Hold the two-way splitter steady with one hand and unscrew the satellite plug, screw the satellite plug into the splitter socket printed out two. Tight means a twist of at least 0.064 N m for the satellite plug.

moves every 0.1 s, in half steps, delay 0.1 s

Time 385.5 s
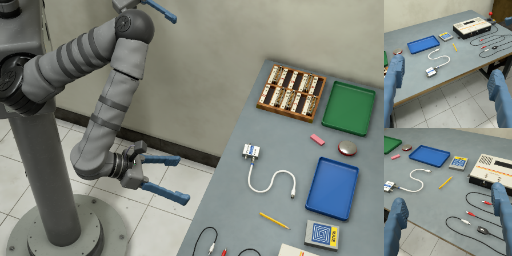C548 R499792465587546514520491402124e467707515 L477767587566534433425522437124e412775705

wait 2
R502502496498500500500
R506502490494502500500
R512504482488504500500e502502504
R518506474484506500500e500502506
R521510466478506500500e502502506
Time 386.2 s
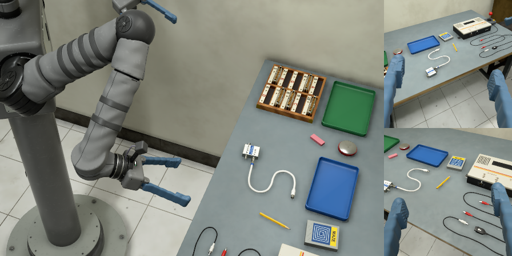C548 R500792464588547511519488403124e468708515 L477767587566534433425522437124e412775705

R523512456474508500500e504508510
R525514448468510503500e506510514
R527514442466512505500e506510518
R529516438462514507500e506512520
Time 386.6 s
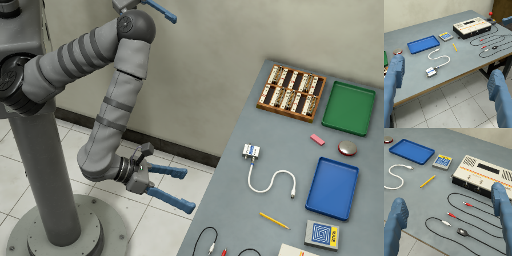C548 R504794457588548501515474405124e468709516 L477767587566534433425522437124e412775705

R529518434458514509500e506514522
R529518430454516511500e506514524
R527518428450516515500e506514526
R525516428448516519500e504514528
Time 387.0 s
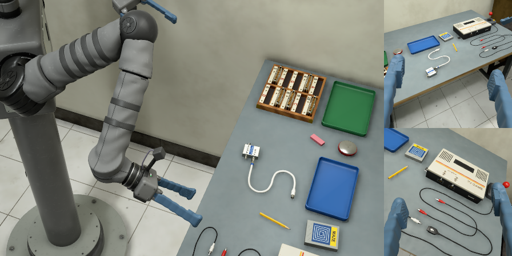C548 R509797445585550483510453412124e469711519 L477767587566534433425522437124e412775705

R521514430446514523500e502514530
R517512434446514527500e501510532
R515508440447514533500e499506532
R511506448447512539500e495502534
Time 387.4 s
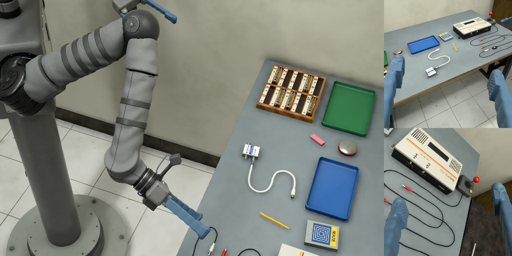C548 R513800433576551461511429430124e470713523 L477767587566534433425522437124e412775705

R507506458451510543500e493500536
R504508470455510549500e493500536
R498510480459508553500e493500536
R492514494465508559500e491500536
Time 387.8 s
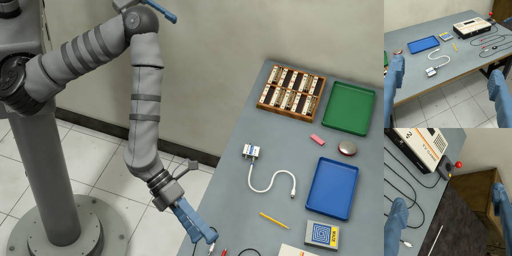C548 R514801425561553441527416452124e469713527 L477767587566534433425522437124e412775705

R488520506473506562500e491502534
R490522518481506562500e493504534
R500524530489506558500e497510532
R519524542497506548500e500520530
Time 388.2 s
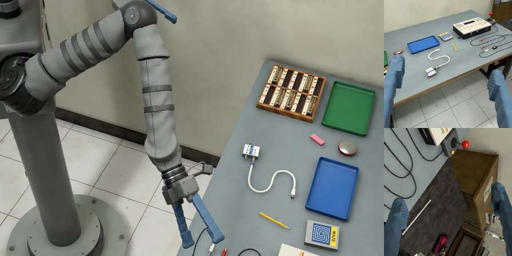C548 R513804425539559429554423466124e468714533 L477767587566534433425522437124e412775705

R547530559507508536500e508532528
R577544581516506526500e514546526
R604560608524502520500e520556524
R618574634532496515500e522562518
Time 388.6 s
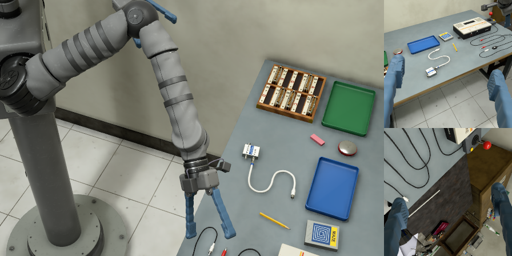C548 R520809434521567429570439462124e469718538 L477767587566534433425522437124e412775705

R619582658538490513500e520562514
R613586676542484513500e518562512
R599584690546480513500e516558510
R585582701548476513500e514554508
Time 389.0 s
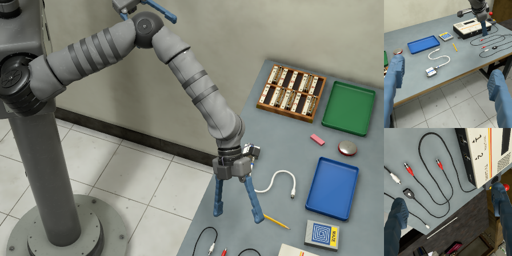C548 R540822459516582445576454455124e472730542 L477767587566534433425522437124e412775705

R569574705550474513500e512550506
R555564705550472513500e510548504
R541554699548472513500e508544504
R527542690546472513500e506540502
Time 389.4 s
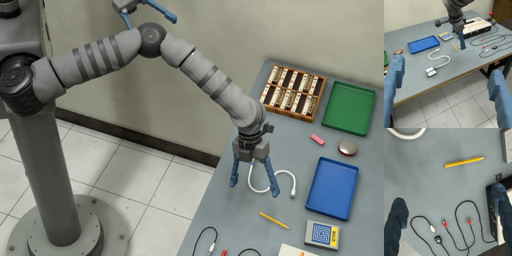C548 R553836494514595472586474456124e474740544 L477767587566534433425522437124e412775705

R515534676542474511500e504536502
R507524658538476509500e504530502
R500516638534478507500e502526502
R496512616530482508500e502522500
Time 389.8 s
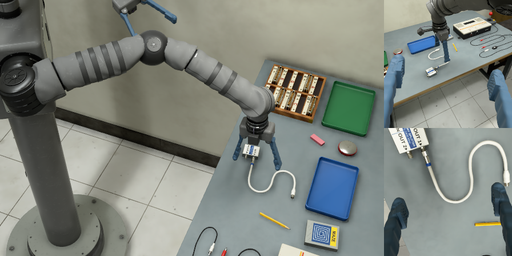C548 R557842525510600498594490466124e475747545 L477767587566534433425522437124e412775705

R495506592524484506500e502518500
R495504566518488506500
R497502542512492504500
R496500522
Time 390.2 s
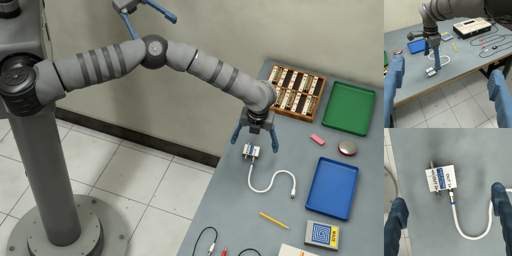C548 R556844544505599514597499476124e476751545 L477767587566534433425522437124e412775705

R498500508
hold
hold
R500512500500500500486
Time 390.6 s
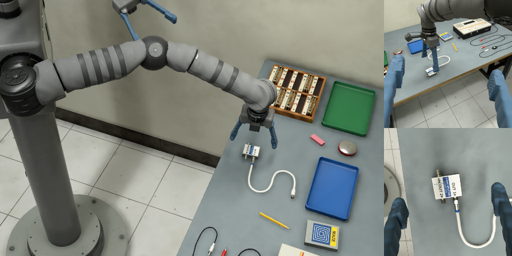C548 R556844546504599517597500477124e476751545 L477767587566534433425522437124e412775705

R498524502500502500468e498518506
R498540502e500530506
R498548504500502500461
R498554504
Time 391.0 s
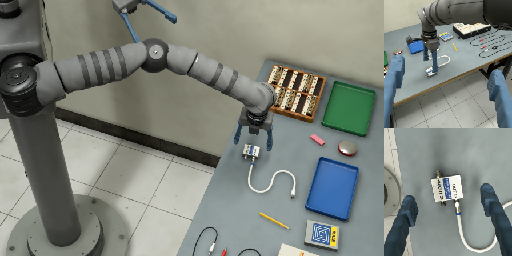C548 R556848547504599517597500476083e476754546 L477767587566534433425522437124e412775705

R498556502500500498497
R498548502
R498538502
R500524502e500526498
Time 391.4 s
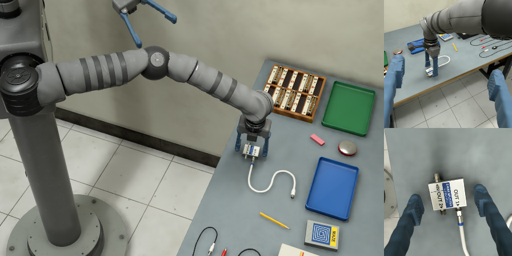C548 R555857547504599517597500476077e476760545 L477767587566534433425522437124e412775705

R500516500e498522500
Re498514502
R500504500
hold
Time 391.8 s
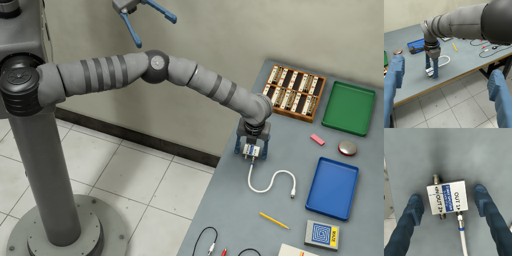C548 R555860547504599517597500476077e476763545 L477767587566534433425522437124e412775705

R500500500500500500491
hold
hold
hold
R500500500500500500460
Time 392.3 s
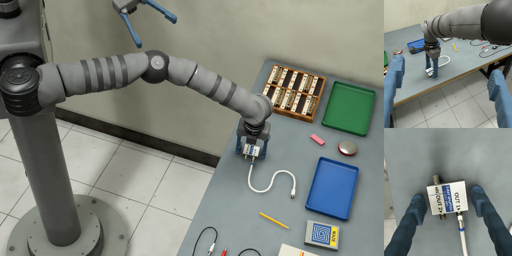C548 R555860547504599517597500476068e476764545 L477767587566534433425522437124e412775705

R500500500500500500460
R500500500500500500460
R500500500500500500490
R500500500500500500490
R500500500500500500490
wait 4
R500486500500502500500
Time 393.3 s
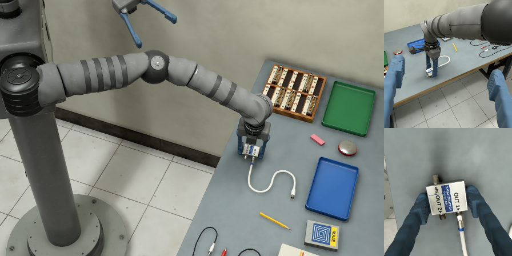C548 R555860547504599517597500476054e476764545 L477767587566534433425522437124e412775705

R500472500500506500500
R502454502500514502500
R500448504500524504500
R500446504498534506500
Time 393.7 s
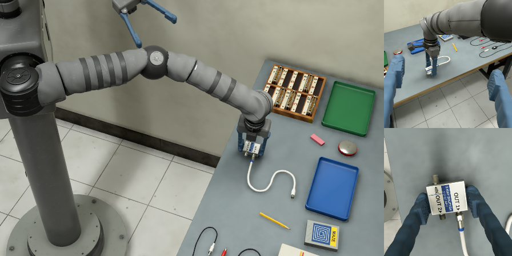C548 R555855547505599516596500471054e475761546 L477767587566534433425522437124e412775705

R500452504498540506500
R500460504496544506500
R500466504496546506500
R498472506498546506500
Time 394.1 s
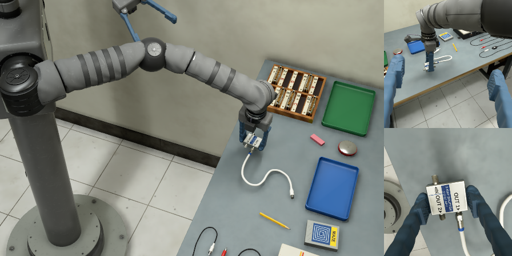C548 R556847548505599514586503450054e474756550 L477767587566534433425522437124e412775705

R500474504498546506500
R500478504498544504500
R500480506498544506500 L502502500500500500494
R500482506496544506500 L506516506504498500500
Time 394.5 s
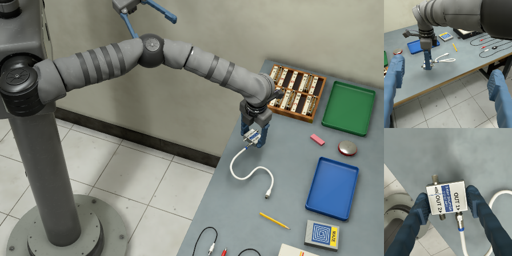C548 R555843549505599512569505428054e473755552 L477767587566534433425522437124e412775705

R500484504496546506500 L514536514508496498482
R500486504498546506500 L526562520514494498500
R498486504498546504500 L536582525518492498487
R500486504498544504500 L546592523522490496500
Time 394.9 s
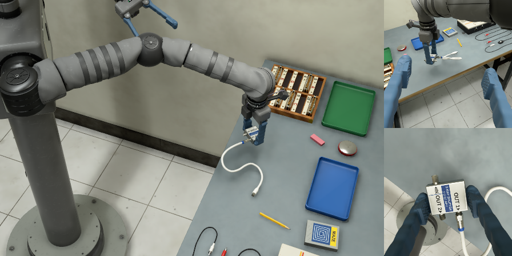C548 R555840550505600509547506412054e472755554 L480774589568537437427526437101e411777705

R498488504498544506500 L552598517526488496487
R500488506498544506500 L558596509528488496500
R500490504498546506500 L562594499528486496489
R500488504498546506500 L566588491530486496500e551548445
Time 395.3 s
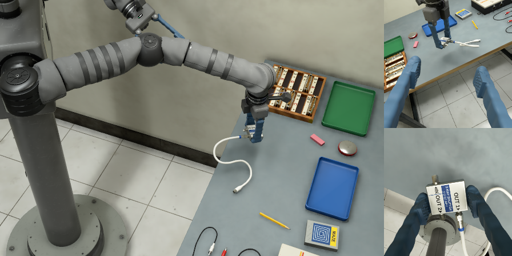C548 R555838551503600506522505402054e472756555 L489790592573544447432537437075e413784703

R498488504498546506500 L568584483530486496491
R498490504498546506500 L572578473530486496500
R498492504498544506500 L571574467528486494492
R500492506498544506500 L573566457528486494500
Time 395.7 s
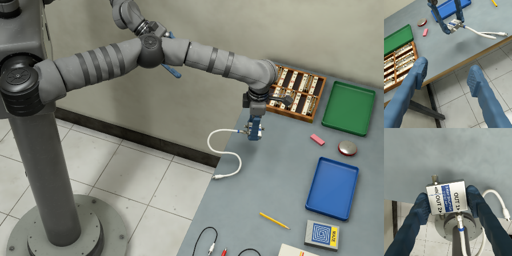C548 R555836551502600504494505400054e472757554 L501805589577550461438550440056e422791692

R500492504498544506500 L573562451526488496494
R500492506498546506500 L575556445524488496500
R498492504498544506500 L575550441522488496496
R500492504498540504500 L575546437520490496500
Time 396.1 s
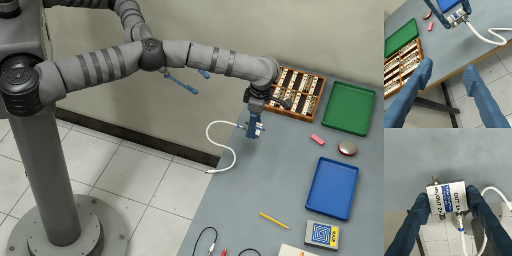C548 R555835552499600503467502406054e473758552 L514816580581552475443561444044e433796677

R500494504498536504500 L575540433516492496500
R500494504498528504500 L575536431514494498500
R498496502498520504500 L573534429510494498497e536504397
R500498500500512502500 L567528433508496498500
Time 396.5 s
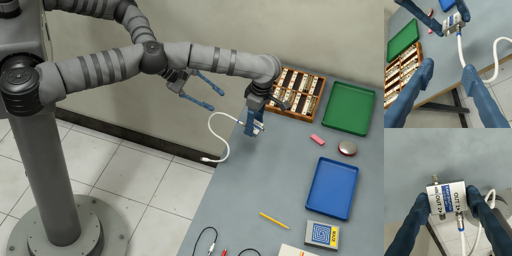C548 R555834553497600502448500414054e474759550 L527823569583553484447567448041e442797659

L557524441
L545516453
L533510465
L520504480500500500500
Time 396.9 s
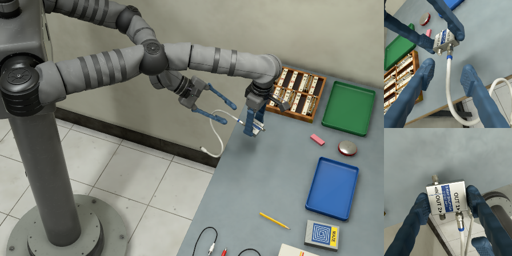C548 R555834553497600502445500416054e474760549 L536827559584553487449569449040e446797644

hold
hold
hold
L500500500
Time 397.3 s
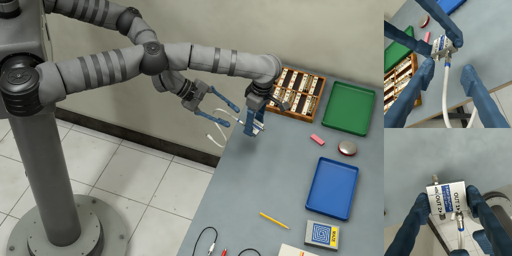C548 R555834553497600502445500416054e474760549 L538827557584553487449569449040e447796641

hold
hold
hold
hold
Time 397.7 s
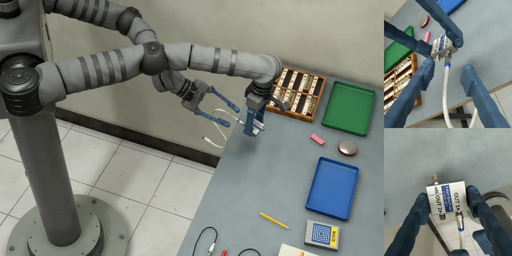C548 R555834553497600502445500416054e474760549 L538827557584553487449569449040e447796641

hold
hold
hold
hold
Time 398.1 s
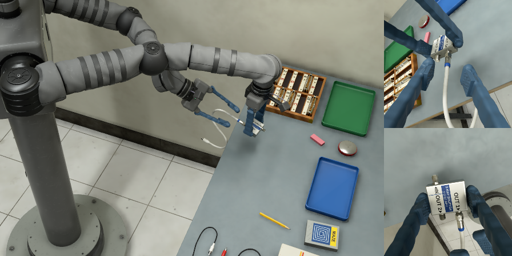C548 R555834553497600502445500416054e474760549 L538827557584553487449569449040e447796641

hold
hold
hold
hold
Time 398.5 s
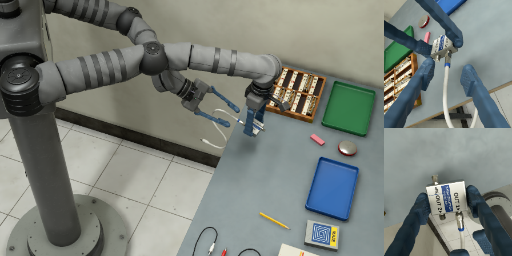C548 R555834553497600502445500416054e474760549 L538827557584553487449569449040e447796641

hold
hold
L506504500500500498496
L512508498502502494489
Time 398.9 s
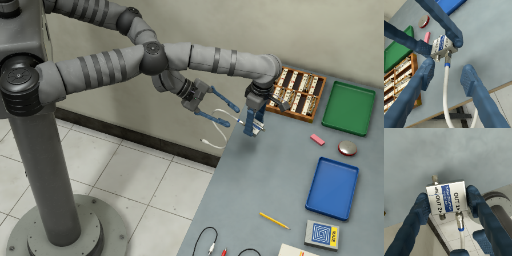C548 R555834553497600502445500416054e474760549 L538827557584553487449569449040e447796641

L520514496512504490500
L524516494520506486485
L526514496530506482500
L522512496534508477496
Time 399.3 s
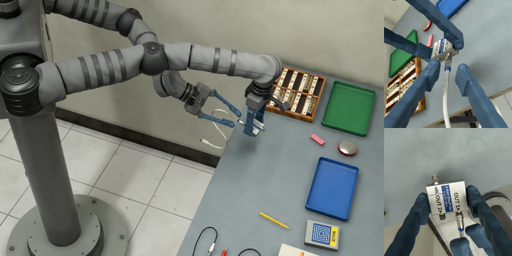C548 R555834553497600502445500416054e474760549 L542830557587548489452576456024e448796639

L518508498536510475500
L516508500538510475500
L514506500538510475500
L512504500538508475500
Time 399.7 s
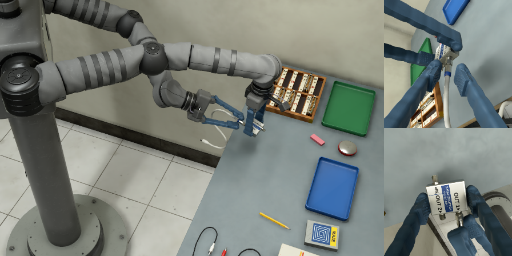C548 R555834553497600502445500416054e474760549 L545831556592538493462589476020e448795635

L512502500538508475500
L512500498536508475500
L510500500532508479500
L508500500526506482500
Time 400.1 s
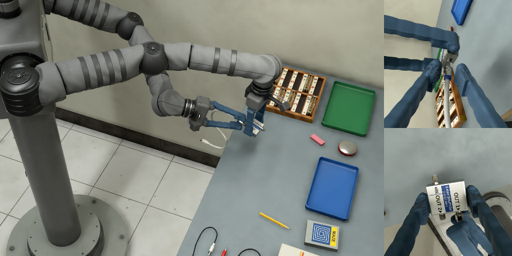C548 R555834553497600502445500416054e474760549 L547832556597525495475597498020e449795632

L508500500520506488500
L506502498514504490500
hold
hold
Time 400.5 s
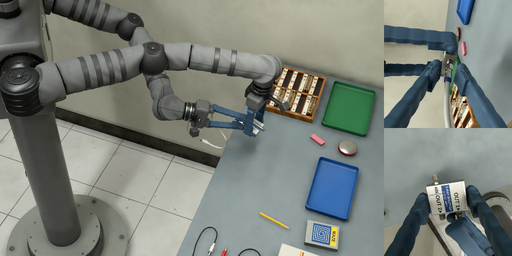C548 R555834553497600502445500416054e474760549 L548832556598517495483598510020e449794631

L500500500502500500500
L500500500500500500487
hold
L500500500500500500500
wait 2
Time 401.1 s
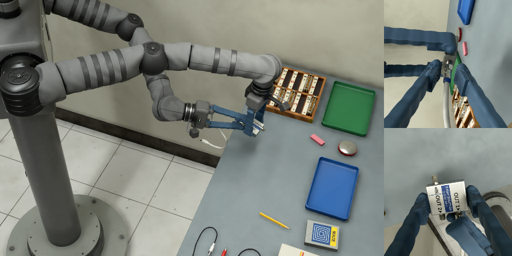C548 R555834553497600502445500416054e474760549 L548832556598517495484598511018e449794630

hold
hold
L500500500500500500496
L500500500500500500504
hold
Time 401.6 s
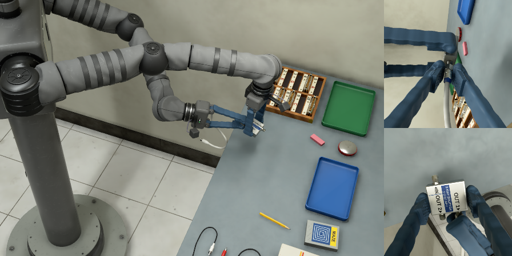C548 R555834553497600502445500416054e474760549 L548832556598517495484598511010e449794630

hold
hold
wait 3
L500502500486496510500
L500502500468492521500
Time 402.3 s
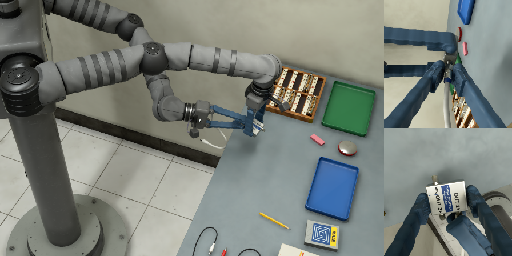C548 R555834553497600502445500416054e474760549 L548832556598517495484598511011e449794630

L498504500445488537500
L498506500427484547500
L498508498417480553500
L498508498415478555500
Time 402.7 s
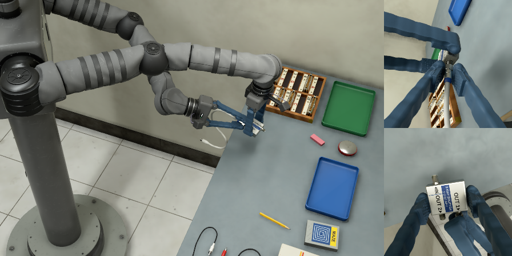C548 R555834553496600502445500416054e474760549 L548833556594533494466593484011e449794632

L496506496413478553500
L496504496413478553500
L496504494413478553500
L496502494415478555500
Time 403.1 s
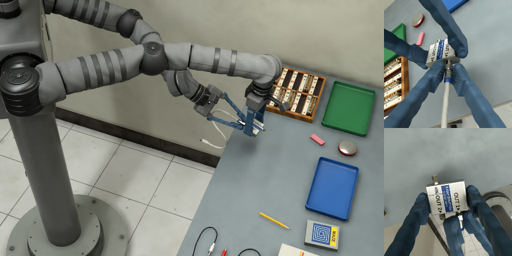C548 R555834553497600503445500416054e474760549 L548834555580558481445556438011e448795636

L496502494415480555500
L496500494413480555500
L496498494413478555500
L496496492413478555500
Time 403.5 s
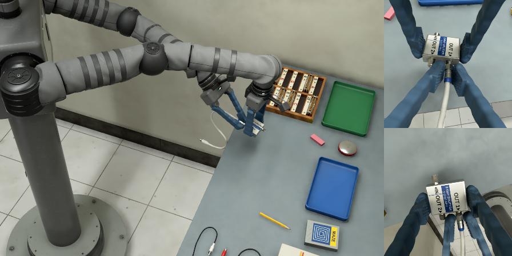C548 R555834553497600503445501416054e474760549 L547834554561566457444498417011e447796641

L496496494415478555500
L498496494415478557500
L498494494415478557500
L498494494415478557500
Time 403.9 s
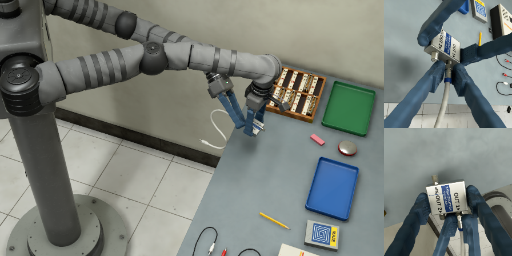C548 R555834553497600503445501416054e474760550 L546834553547556432465440428011e444802642

L500492496415478557500
L500492496417478555500
L500494498433482545500
L500496498451486533500
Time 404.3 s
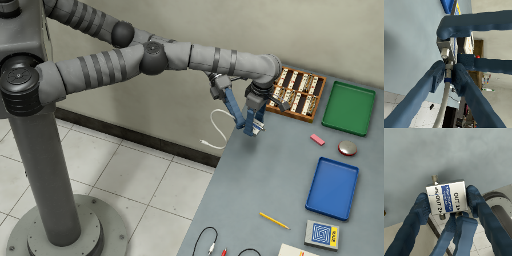C548 R555834553497600502445500416054e474760549 L546833553542530414500406467011e440810636

L502498500472492518500
hold
hold
L500500502
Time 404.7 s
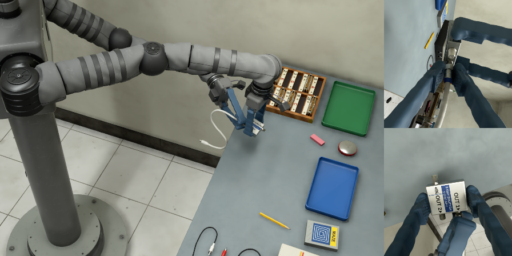C548 R555834553497600502445500416054e474760549 L546832552543517411516402489011e438813633

hold
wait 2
L502500500500500500510
hold
hold
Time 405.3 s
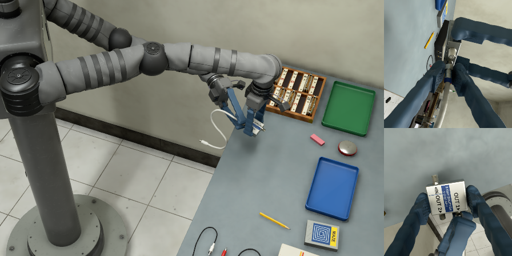C548 R555834553497600502445500416054e474760549 L546832552543517411516402489011e438813633

hold
hold
hold
L498502500508502496500
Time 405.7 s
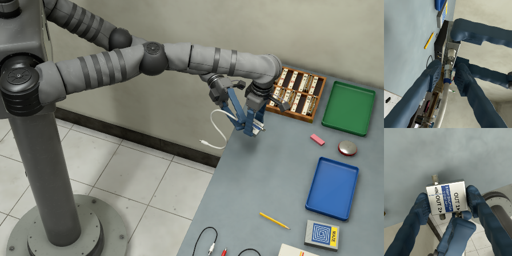C548 R555834553497600502445500416054e474760549 L546832552543517411516402489021e438813633

L496502500524506484500
L494504502545510467500
L490504506573518451500
L490506508595522438500
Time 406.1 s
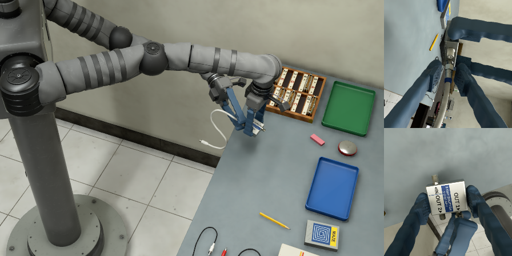C548 R555834553497600502445500416054e474760549 L546832553543523413507403478021e438812635

L494506510607524432500
L500506510609524430500
L502506510609526430500
L504504510609526430500
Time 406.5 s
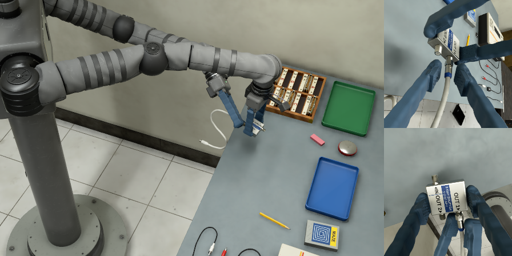C548 R555834553497600502445500416054e474760549 L544834554547553430468436430021e442805643

L506502510609524428500
L508498510609524428500
L508496510609524428500
L508494508611524428500
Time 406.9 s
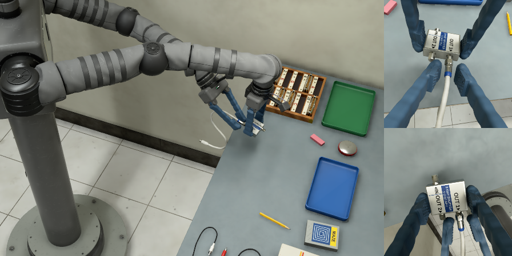C548 R555834553497600502445500416054e474760549 L545834556565565461443508418021e446797643

L506494506611524428500
L508492502609524428500
L512490498609524428500
L514490496601522434500
